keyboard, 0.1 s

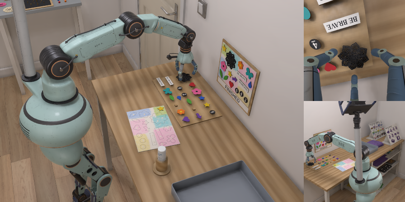R 175 1124 1561, 0 100 1, 41 -1 91, 92, tips 0 -54 147, 46 27 147, -47 27 147. Base. Camera 1968, -1 65 76, 100 1 0

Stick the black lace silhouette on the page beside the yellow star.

> f6
